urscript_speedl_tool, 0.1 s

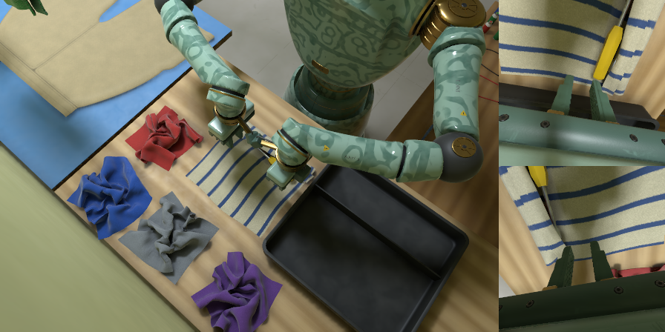R -27 871 467, 3 100 1, -65 3 -76, 26. L 103 870 355, 3 100 2, 65 -3 76, 25. Base. Camera 933, 1 91 41, 100 -1 0

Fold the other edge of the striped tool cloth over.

speedl(in_tool([0.033, -0.065, -0.003, 0.00, 0.00, 0.00]), a=5) # right
rq_move(195) # right
speedl(in_tool([0.042, 0.074, -0.006, 0.08, -0.01, 0.00]), a=5) # left
rq_move(196) # left
set_base([0.000, 0.000, 0.00])
